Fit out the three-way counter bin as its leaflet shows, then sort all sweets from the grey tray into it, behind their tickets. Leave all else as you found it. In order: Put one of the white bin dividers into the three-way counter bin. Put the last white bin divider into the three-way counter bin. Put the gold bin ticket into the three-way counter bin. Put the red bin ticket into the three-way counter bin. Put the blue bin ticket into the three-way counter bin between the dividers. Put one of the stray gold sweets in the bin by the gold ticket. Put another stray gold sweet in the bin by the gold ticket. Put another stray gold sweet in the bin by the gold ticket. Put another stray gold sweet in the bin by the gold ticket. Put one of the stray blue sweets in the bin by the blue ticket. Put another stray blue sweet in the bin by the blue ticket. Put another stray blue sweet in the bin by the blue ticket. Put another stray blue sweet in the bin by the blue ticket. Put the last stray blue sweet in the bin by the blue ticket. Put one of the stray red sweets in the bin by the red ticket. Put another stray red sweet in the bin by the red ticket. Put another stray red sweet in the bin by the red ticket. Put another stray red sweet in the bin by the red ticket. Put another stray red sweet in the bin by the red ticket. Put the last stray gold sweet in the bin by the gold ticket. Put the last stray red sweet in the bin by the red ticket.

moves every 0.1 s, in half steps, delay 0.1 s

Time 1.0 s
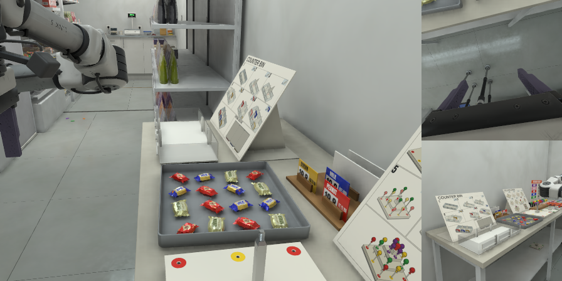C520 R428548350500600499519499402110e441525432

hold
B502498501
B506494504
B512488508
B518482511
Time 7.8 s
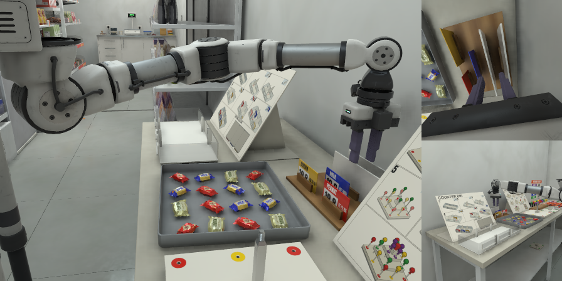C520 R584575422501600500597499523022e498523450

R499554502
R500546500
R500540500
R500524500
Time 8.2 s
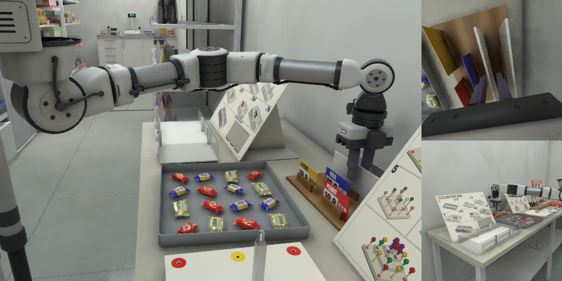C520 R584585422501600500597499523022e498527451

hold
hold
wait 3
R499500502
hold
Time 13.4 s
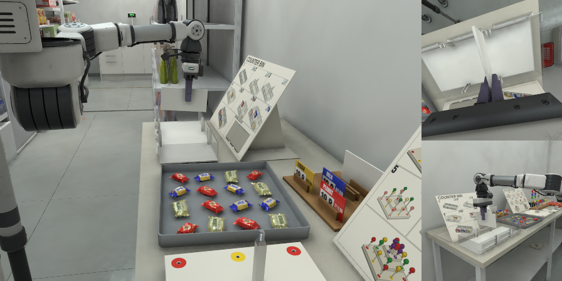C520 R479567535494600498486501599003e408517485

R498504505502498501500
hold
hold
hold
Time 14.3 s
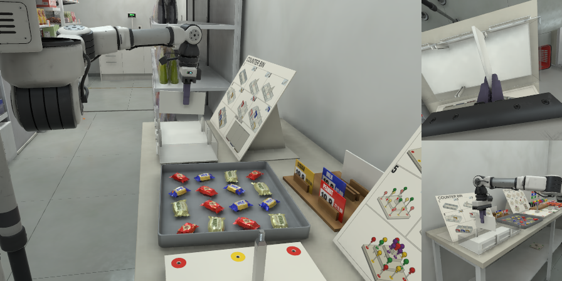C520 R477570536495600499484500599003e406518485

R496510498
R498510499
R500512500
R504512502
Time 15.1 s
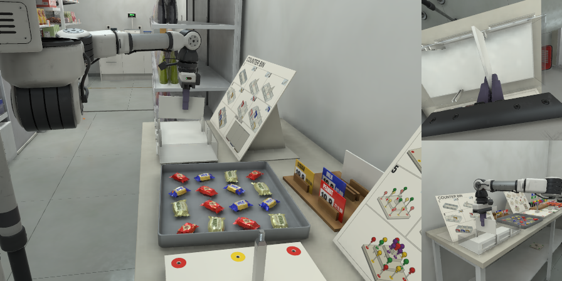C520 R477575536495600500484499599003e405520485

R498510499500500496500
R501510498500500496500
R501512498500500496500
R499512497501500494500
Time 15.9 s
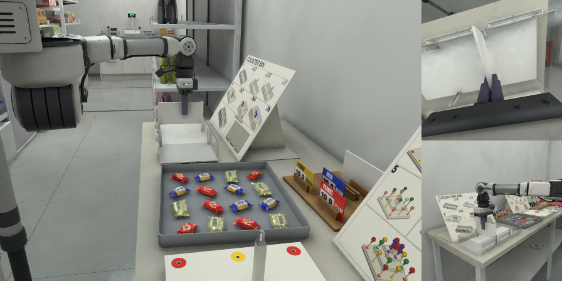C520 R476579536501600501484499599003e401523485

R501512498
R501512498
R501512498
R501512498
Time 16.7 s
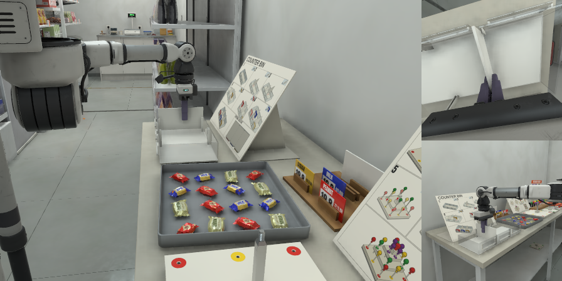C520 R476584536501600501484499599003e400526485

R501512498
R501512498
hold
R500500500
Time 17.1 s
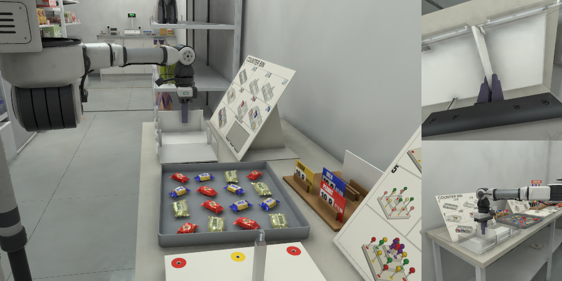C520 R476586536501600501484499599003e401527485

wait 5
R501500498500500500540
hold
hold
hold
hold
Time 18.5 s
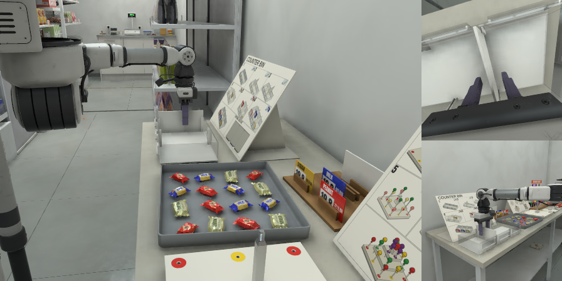C520 R476586536501600501484500599043e400527485

R500486500
R500466500
R506442492500502500500
R512424477500506500500
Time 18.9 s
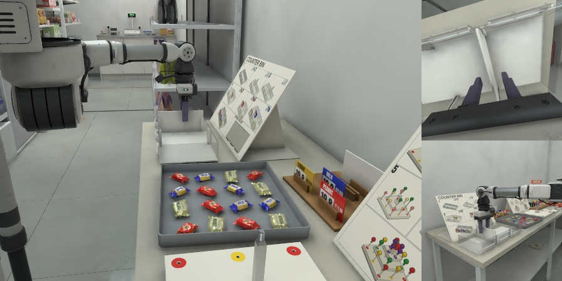C520 R477580535501600501484500599043e401523485

R527430451500514500500
R538456425500522500500
R547480409500526500500
R550494404500528500500
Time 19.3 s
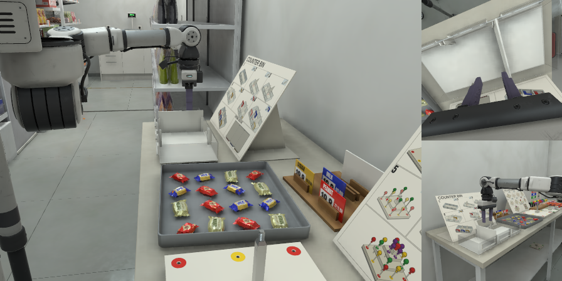C520 R484570521501600501498499600043e401517484

R550498402497528501500
R550500402497528501500
R550498402498528499500
R550498402500528500500
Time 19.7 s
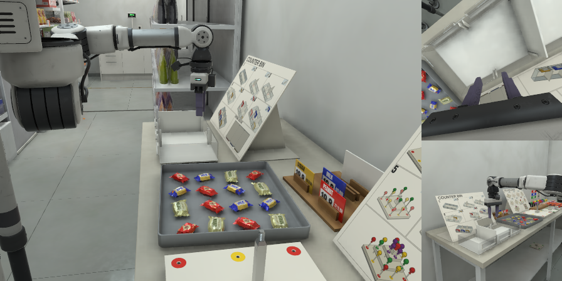C520 R494569501501600500518499598043e405516485

R552498403500528500500
R555500406498528499500
R559500408498528499500
R564500410500530500500
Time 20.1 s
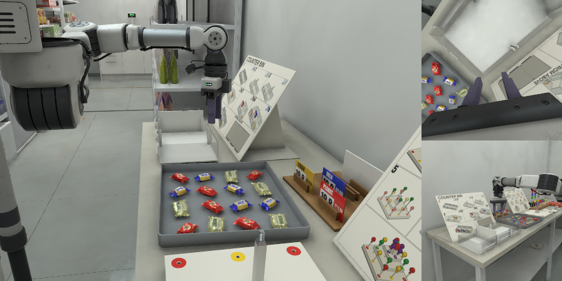C520 R505569481501600500538499593043e415515486

R570498413500530500500
R574498419498530499500
R576498422498530499500
R581500427500530500500
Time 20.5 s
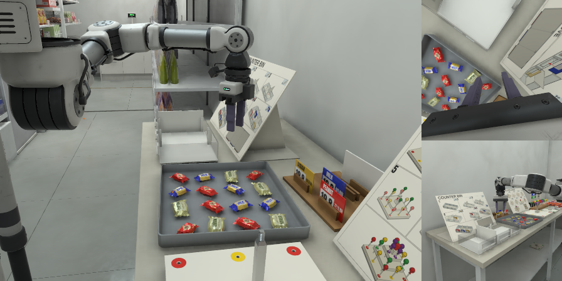C520 R520569463501600500557500582043e432514486

R586500431500528500500
R590500437500528500500
R592500442500528500500
R594500446501530498500
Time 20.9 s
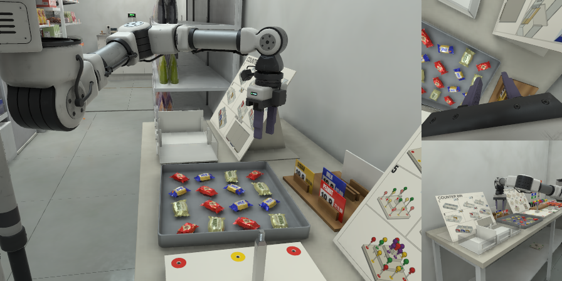C520 R539569449500600500573500569043e454514481

R597498449501528498500
R598498452501528498500
R599500455500528500500
R599500455500528500500
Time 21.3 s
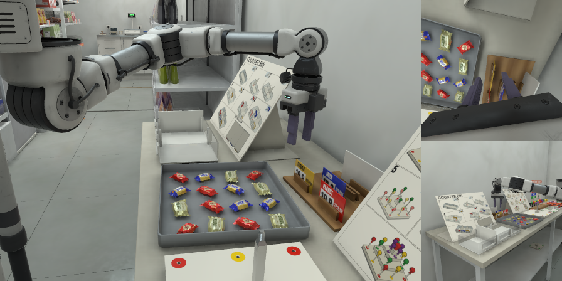C520 R559568439500600500585500552043e475516471

R601500455499528497500
R601500455501528498500
R598498456501528498500
R593498458501526498500
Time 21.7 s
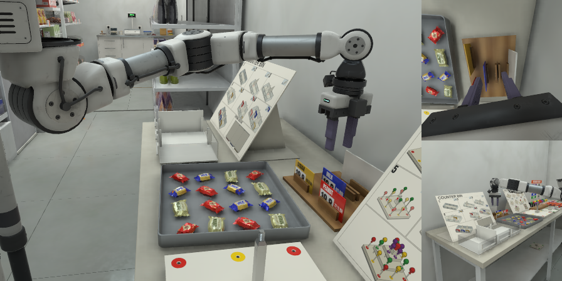C520 R580568429500600499594500534043e493518455

R574506467501520498500
R549516478501514498500
R526516490501508498500
R512508499
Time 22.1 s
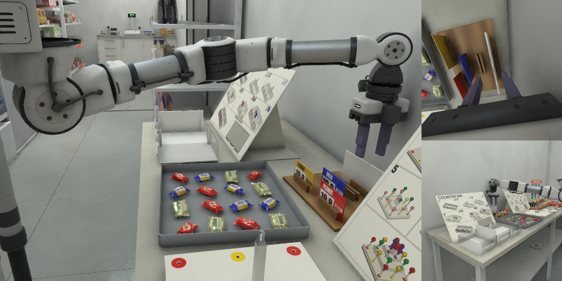C520 R591571423500600499597500523043e502521442

hold
hold
R500502500500500500479
R502518501
R502538501
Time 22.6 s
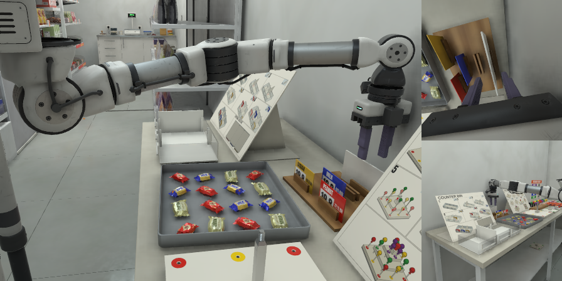C520 R591571423501600499597500523043e503522441

R501552503
R499556502
R500550500
R501542498
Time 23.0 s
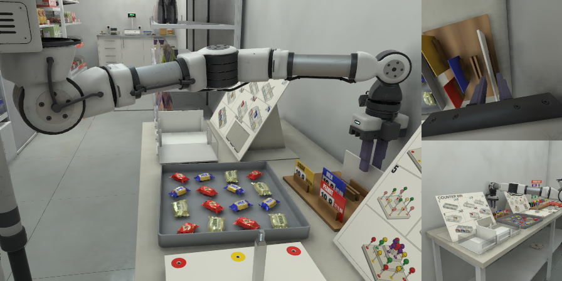C520 R591582424500600499597500523022e503527443

R501526498
hold
hold
hold
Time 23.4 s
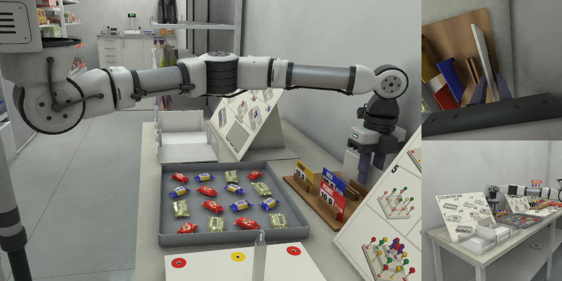C520 R592586423501600500597500523022e503528443

R500498500500500500478
hold
R500500500
hold
hold
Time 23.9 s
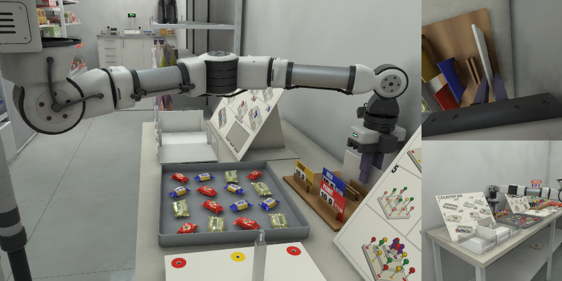C520 R592586423501600500597499523004e503528443

hold
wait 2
R500478500
R499452502
R488422508500494500500
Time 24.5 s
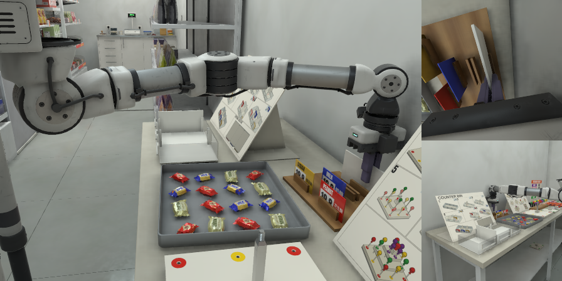C520 R592583424501600500597500523003e503526443

R472412518500488500500
R443426534500480500500
R420452547499472502500
R405476556499466502500
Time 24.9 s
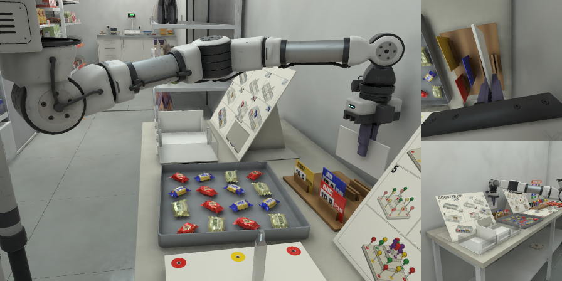C520 R583568428501600500594499533003e494518454

R399492558501462503500
R399498558501462503500
R399498558498462504500
R397498559498462504500
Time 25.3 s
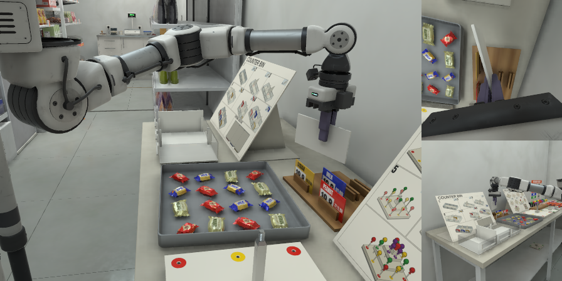C520 R563566441500600501583499556003e475514470

R397498559501462503500e400496556
R398498557501464503500
R399498558501464503500
R399498560499462502500
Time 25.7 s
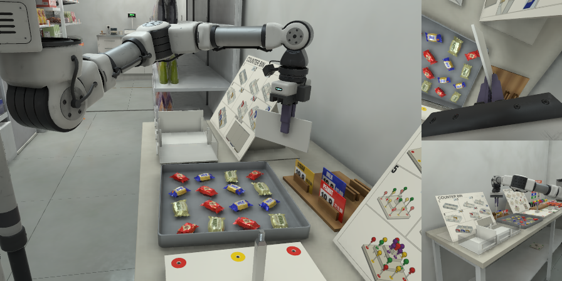C520 R542565453499600501565500576003e454513481

R399498560499462502500
R401498561501462503500
R402498563501462503500
R404498567501462503500
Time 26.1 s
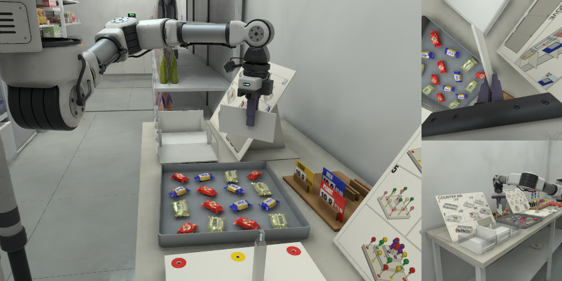C520 R521565466498600501542500591003e432511485

R407498570499464502500
R412498574499464502500
R415498578501464503500
R417498581501464503500
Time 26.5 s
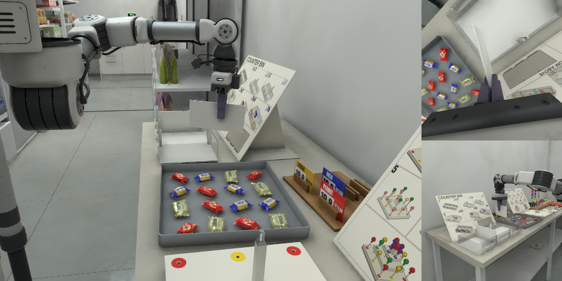C520 R503564481497600500516501599003e412511484

R421498583501464503500
R425502580501464503500
R432508573501468503500
R454522549502480501500
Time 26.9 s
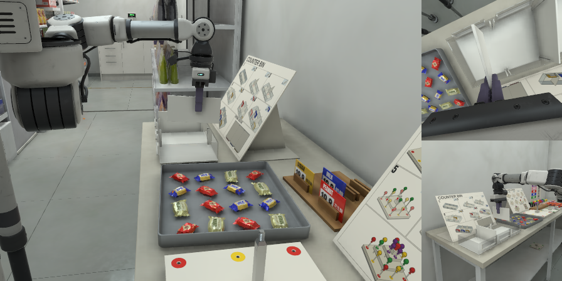C520 R486564498495600499491500600003e399511482

R477534527502490501500
R493526510
R499510502500498500500
hold
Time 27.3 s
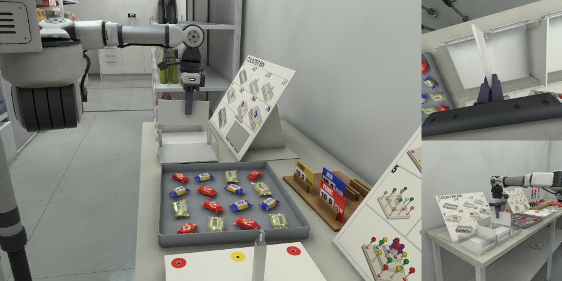C520 R482569503495600500484500599003e397513482

hold
hold
R504504502
R504508502499502502500
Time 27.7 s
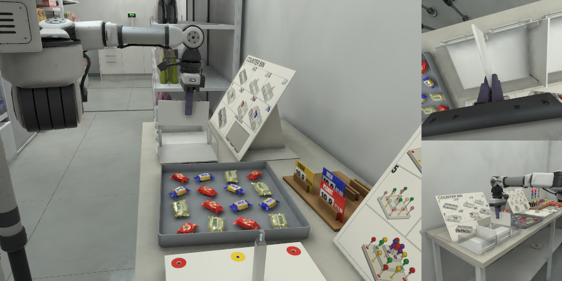C520 R482570503495600499483500599003e397513482

R504512502
R502512501
R500510500
R503510499
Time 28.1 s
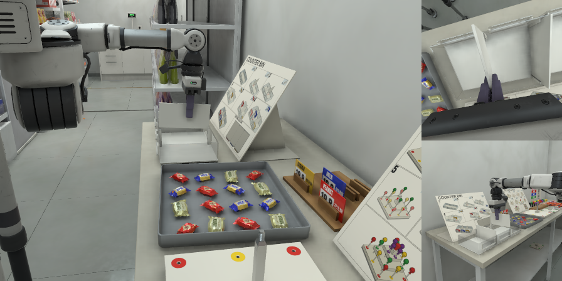C520 R482572504494600499484500599003e398514482

R503510499
R502512501
R500512500
R500512500499500497500
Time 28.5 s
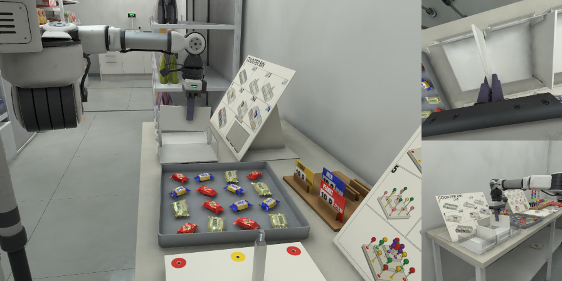C520 R483575504495600499484500599003e398515483

R498510499500500496500
R498510499500500496500
R498510499502500496500
R498512499502500496500
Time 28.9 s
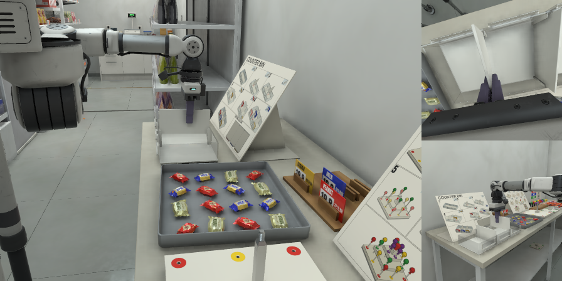C520 R483577503497600499484500599003e396517482

R498512499501500494500
R498512499
R500510500
R500512500
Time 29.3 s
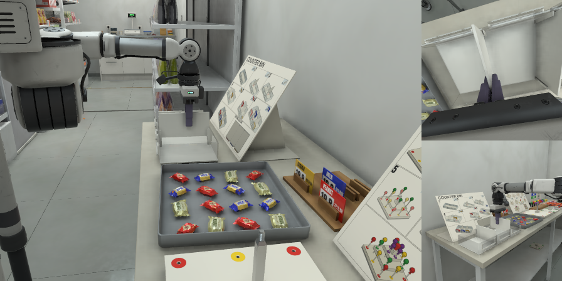C520 R482579503500600500484500599003e394519482

R500512500
R500512500
R500510500
R501512498
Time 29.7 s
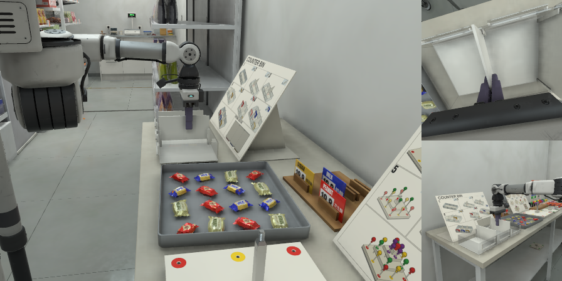C520 R482582503500600500484500599003e394520482

R500512500
R500512500
R500510500
R500512500
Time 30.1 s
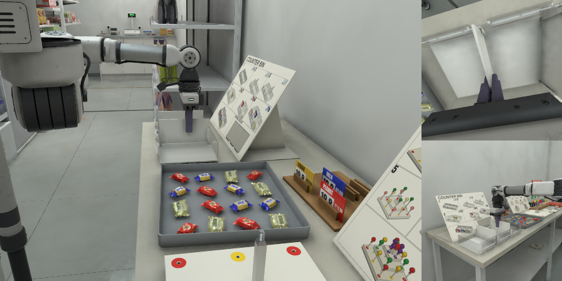C520 R482584503500600500484500599003e394521483

R501512498
R501512498501500498500
hold
R500500500500500500500
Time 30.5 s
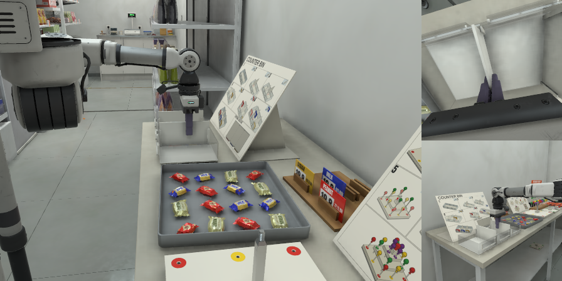C520 R482586504501600500484500599003e394522483

hold
hold
hold
hold
hold
R500500500500500500540
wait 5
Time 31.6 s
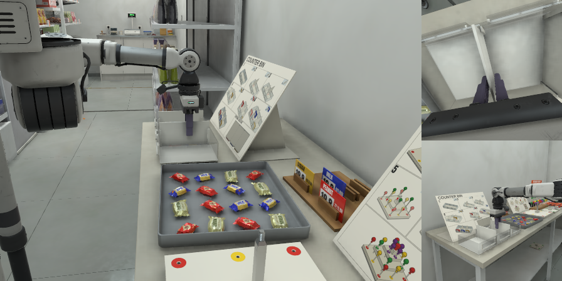C520 R482586503501600500484500599029e394522483

hold
hold
hold
R498486499
R498464499
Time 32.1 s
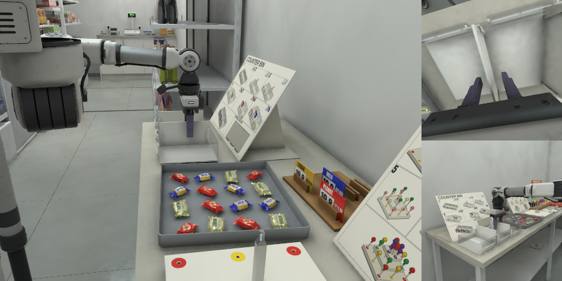C520 R482586503501600500484500599043e394522483

R509444491500506500500
R521432479500512500500
R536446459500522500500
R548474442500532500500
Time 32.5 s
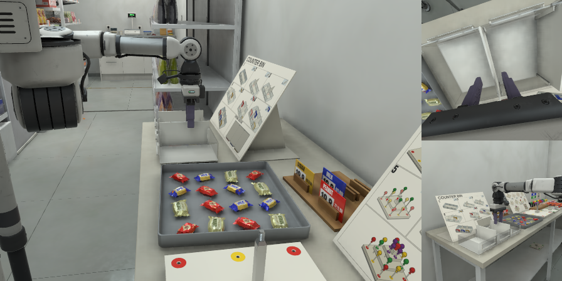C520 R485574500501600501489500599043e397516482

R558496434498538499500
R562502431498538499500
R560502430500538500500
R560502430500538500500
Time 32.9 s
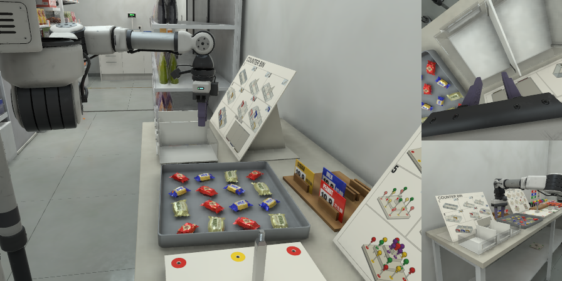C520 R497573486501600500516500599043e407515485

R560502430500540500500
R560502430500538500500
R560502430500538500500
R560502430498538499500
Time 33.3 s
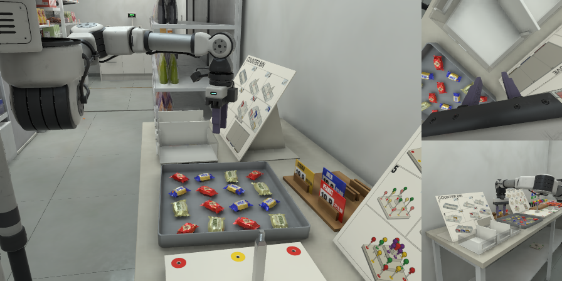C520 R509573472501600500543500590043e421515487

R562502431498540499500
R561502433500540500500
R563502434500538500500
R565502437500538500500
